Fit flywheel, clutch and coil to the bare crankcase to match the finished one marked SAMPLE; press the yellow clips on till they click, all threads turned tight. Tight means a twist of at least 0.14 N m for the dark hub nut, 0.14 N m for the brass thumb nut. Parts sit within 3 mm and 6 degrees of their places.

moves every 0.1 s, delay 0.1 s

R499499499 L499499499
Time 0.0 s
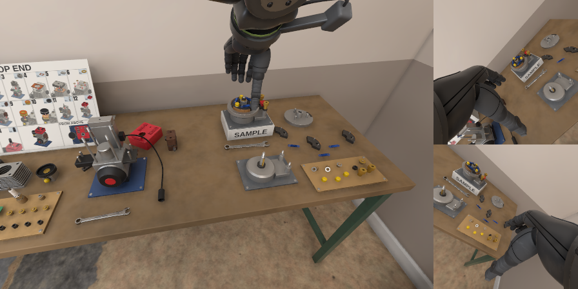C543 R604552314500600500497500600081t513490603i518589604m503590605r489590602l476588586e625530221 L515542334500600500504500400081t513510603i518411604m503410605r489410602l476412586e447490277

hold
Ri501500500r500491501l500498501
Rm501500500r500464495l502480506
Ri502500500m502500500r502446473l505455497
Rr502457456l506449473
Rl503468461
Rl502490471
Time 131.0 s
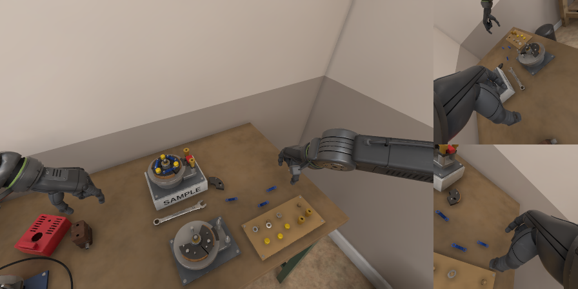C543 R546614345500600499475501597039t512504605i512575605m505537562r492534555l482533550e614549283 L421598311501600498415500447034t512493605i513429605m505464562r491466555l482468550e371553233

R442527520501503500500 L438480513501458501500
R442527520501503500500 L441481512501460501500
R441527520501503500500e445517541 L448482511501464502500
R442527519501503501500 L455484509501469502500
R444526518501503501500 L464487508501475502500
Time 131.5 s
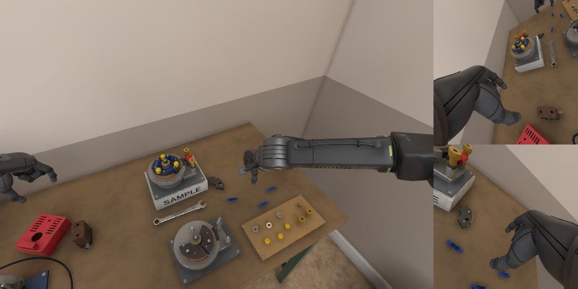C543 R521626353501600499479501598039t512504605i512575605m505537562r492534555l482533550e592556302 L397591316501600499456500410034t512493605i513429605m505464562r491466555l482468550e372554223

R448525517 L472490506501481501500
R454522515501502500500 L484494503500488501500
R461519514501502500500e454517513 L493496501
R470517511e464513508
R478514508e472511505
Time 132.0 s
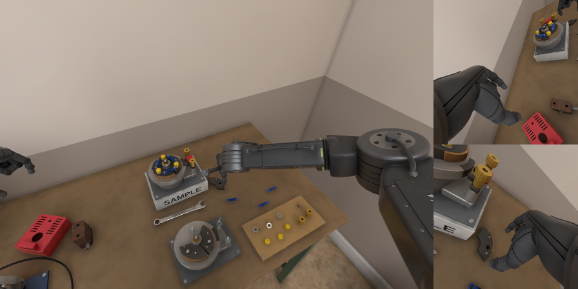C543 R502636360500600499482501598039t512504605i512575605m505537562r492534555l482533550e572564309 L390589317500600500473500404034t512493605i513429605m505464562r491466555l482468550e372554222

R488510504501501500500e484507502
hold
hold
hold
hold
hold
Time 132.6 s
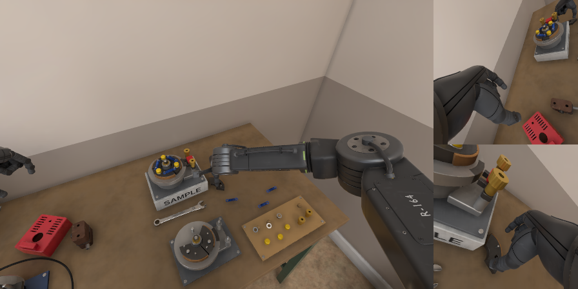C543 R499639361500600500483500598039t512504605i512575605m505537562r492534555l482533550e568566310 L390589317500600500473500404034t512493605i513429605m505464562r491466555l482468550e372554222

hold
R502500500 L503499499
hold
hold
R502499499
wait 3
R501505498
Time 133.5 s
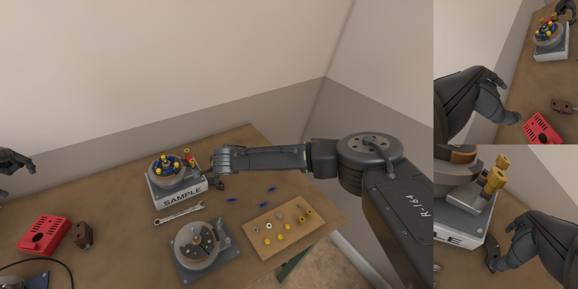C543 R499639361500600500483500598039t512504605i512575605m505537562r492534555l482533550e569566310 L390589317500600500473500404034t512493605i513429605m505464562r491466555l482468550e372554222

R502511497
R502517497
R502519497
R502518498
R502514498
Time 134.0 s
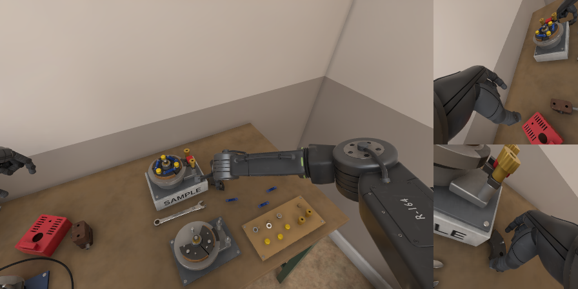C543 R500645360501600500483500598039t512504605i512575605m505537562r492534555l482533550e568570309 L390589317500600500473500404034t512493605i513429605m505464562r491466555l482468550e372554222

R501508499
R501504499
hold
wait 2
R501499499t500505500i500496500
hold
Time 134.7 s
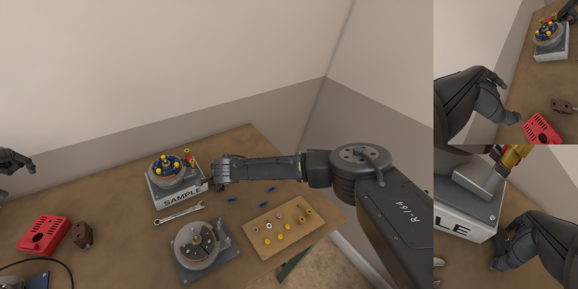C543 R500648360500600500483500598039t512504605i512575605m505537562r492534555l482533550e567572309 L390589317500600500473500404034t512493605i513429605m505464562r491466555l482468550e372554222

Ri500496500
Rt500504500i500496500
Rt500499500i500495500
Rt500498500
Rt500503500
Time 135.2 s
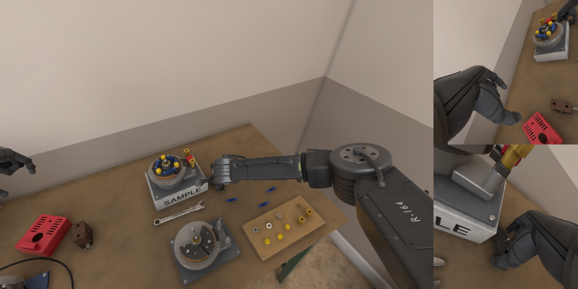C543 R500648360501600500483500598033t512507605i512568606m505537562r492534555l482533550e567572309 L390589317500600500473500404034t512493605i513429605m505464562r491466555l482468550e372554222

Rt501509499i501493499m500500498r500500498l500500499
Rt501514499i501489499m500500497l501500498
Rt501512499r500500497
Rt500513499i501487498m500500497l501500498
Rt500513499r500500498l500500498
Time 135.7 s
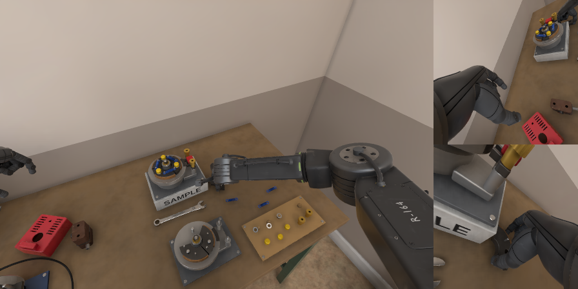C543 R500648360500600500483500598030t513509604i513567605m505537560r492534553l483533548e567572309 L390589317500600500473500404034t512493605i513429605m505464562r491466555l482468550e372554222

Ri501487498m500500497r500500498l500500498
Rr500500498l500500498
hold
Rt501514498m500500498r500500498l500501498
R501498499
R501493499
R501487498500499500500m500501498r500501499l500501499
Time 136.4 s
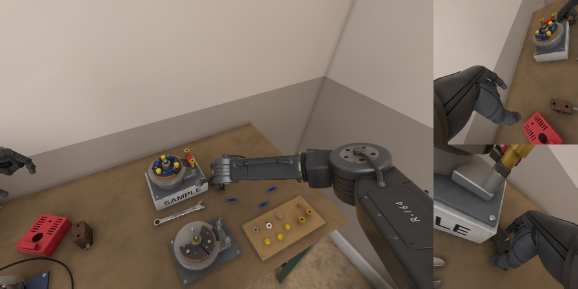C543 R500647360501600500483500598029t512510604i513566605m505537555r492534549l482534544e567572309 L390589317500600500473500404034t512493605i513429605m505464562r491466555l482468550e372554222

R500477496500493500500e508484502
R498470492500486501500e513477502
R496462484500477501500
R493459474500470500500m500500499r500501499
R489463460500463500500
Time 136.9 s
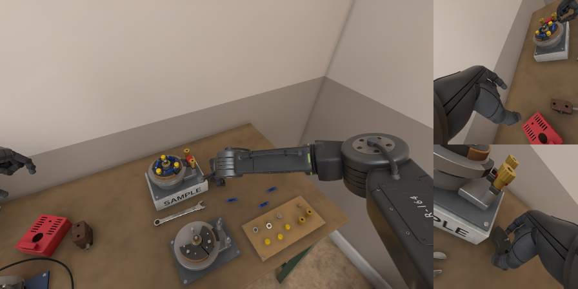C543 R499639358500600500470500595030t512510604i513566605m505538553r492535548l482535543e572565309 L390589317500600500473500404034t512493605i513429605m505464562r491466555l482468550e372554222

R484470447500458500500e518472497
R481477438499456500500e512472498
R480481434499455500500e505472499 Le500500503
R480484433499454500500e499472500
R480485433499454500500e491470502
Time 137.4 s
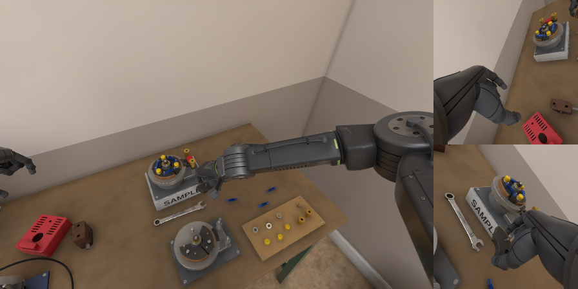C543 R492626335501600501418500558030t512510604i513566605m505538552r492535547l482535543e579551308 L390589317500600500473500404034t512493605i513429605m505464562r491466555l482468550e372554222

R480486435499456501500e484469503
R482487440499459501500e478472504
R485495450499464500500 Le500501500
R489503461499470500500
R493512475499481500500
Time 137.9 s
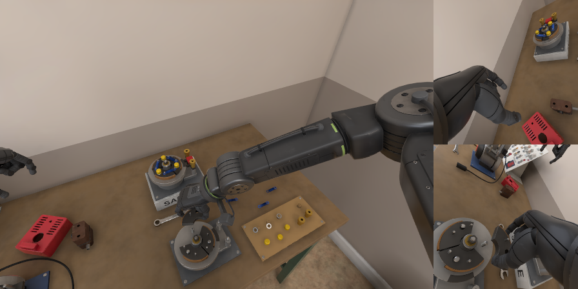C543 R484622312500600501400500507030t512510604i513566605m505538552r492535547l482535543e573543309 L390590317500600500473500404034t512493605i513429605m505464562r491466555l482468550e372554222

R497516486
R499513494
hold
R501502498500499500500t502513499r499501500
hold
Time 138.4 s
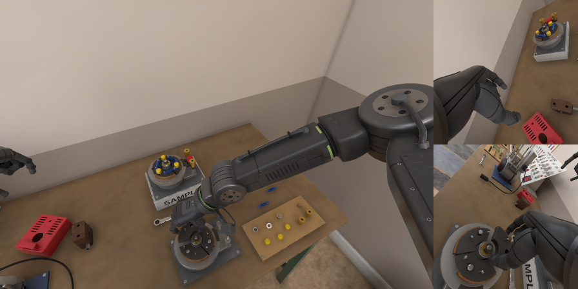C543 R482626306500600500401500490030t512510604i513566605m505538552r492535547l482535543e569545310 L390589317500600500473500404034t512493605i513429605m505464562r491466555l482468550e372554222

hold
hold
hold
R501499499501500501500
R501499499503500501500
R501499499504500501500
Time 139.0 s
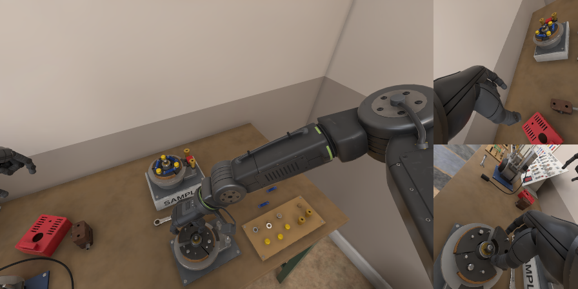C543 R482626306500600500401500489030t513509604i513566605m505538552r491536547l482535543e570545310 L390589317500600500473500404034t512493605i513429605m505464562r491466555l482468550e372554222

R502500499505500501500
R502501499504500501500e499499500
R501504499503500500500
R501505499
R501506498
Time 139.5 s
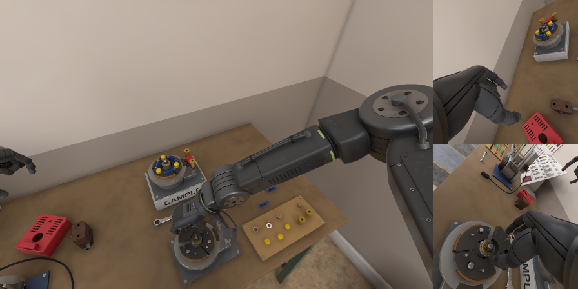C543 R483627307499600506401499489030t513509604i513566605m505538552r491536547l482535543e570545310 L390589317500600500473500404034t512493605i513429605m505464562r491466555l482468550e372554222

R501506498
R501505499
R501498499
hold
hold
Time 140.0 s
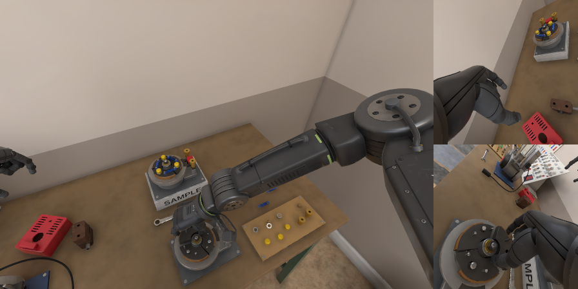C543 R483629307499600506401500489029t513510604i512566605m505538552r491536547l482535543e569546311 L390589317500600500473500404034t512493605i513429605m505464562r491466555l482468550e372554222

hold
hold
Rt499513499
hold
R501499499500503500500
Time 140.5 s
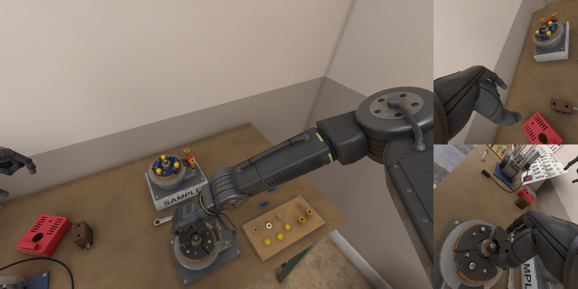C543 R483628306499600506401500489029t513510605i512566605m505538552r491536547l482535543e569546310 L390589317500600500473500404034t512493605i513429605m505464562r491466555l482468550e372554222

R501499499500505500500
R501499499
hold
hold
hold
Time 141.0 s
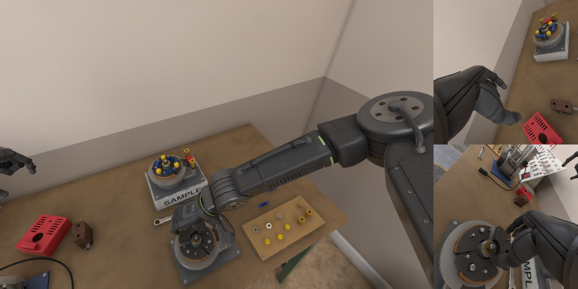C543 R482628307500600506400500493029t512510605i512566605m505538552r491536547l482535543e570547310 L390589317500600500473500404034t512493605i513429605m505464562r491466555l482468550e372554222

R501495499
R501491499
R501487499t502513498
R501487499
R501490499
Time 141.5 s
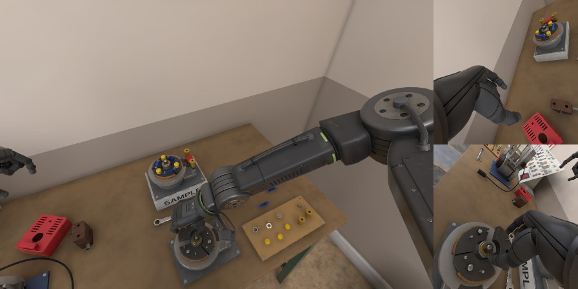C543 R482626307500600506400500493029t512510605i512566605m505538552r491536547l482535543e571546310 L390589317500600500473500404034t512493605i513429605m505464562r491466555l482468550e372554222

hold
hold
hold
R501502498502500500500
R502504497504500500500
R502506496505499500500
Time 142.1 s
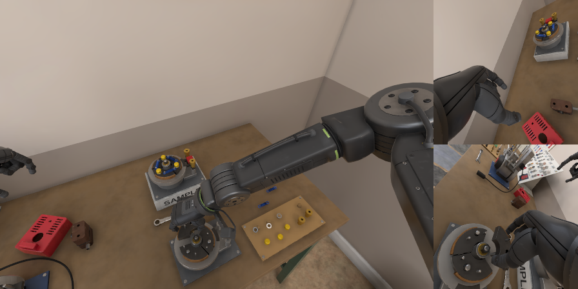C543 R483624307500600507400500493029t512510604i512566605m505538552r491536547l482535543e571544310 L390589317500600500473500404034t512493605i513429605m505464562r491466555l482468550e372554222

R502505497504499500500
R501504498503499500500
hold
hold
hold
